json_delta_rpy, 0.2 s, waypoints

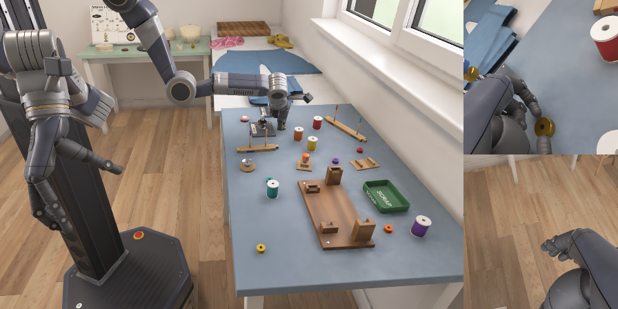R 347 -274 254, 52 20 -83, -15 -94 -32, 96, tips 15 -12 123, 21 106 124, 4 106 125, -13 107 122, -28 104 102. L 482 492 7, 0 0 -100, 9 -100 0, 15, tips 16 -26 107, 18 -66 109, 7 -45 63, -10 -43 56, -22 -42 51. Base. Camera 704 -524 591, -32 76 -57, 92 39 -1

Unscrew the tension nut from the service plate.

{"right": {"position": {"x": -0.2, "y": 0.1, "z": 0.2}, "rotation": {"roll": 0.1, "pitch": -0.1, "yaw": 0.0}}, "left": {"position": {"x": -0.1, "y": -0.1, "z": 21.1}, "rotation": {"roll": 0.0, "pitch": 0.1, "yaw": -0.5}, "grip": 0.14, "thumb": {"thumb_x": 0.1, "thumb_y": -0.4, "thumb_z": -0.1}, "index": {"index_x": -0.5, "index_y": -0.5, "index_z": 0.0}, "middle": {"middle_x": 0.0, "middle_y": 1.0, "middle_z": 4.0}, "ring": {"ring_x": 0.0, "ring_y": 1.0, "ring_z": 3.0}, "little": {"little_x": 0.0, "little_y": 1.0, "little_z": 2.5}}, "base": {"forward": 0.0, "left": -0.3, "turn_left": 0.0}}
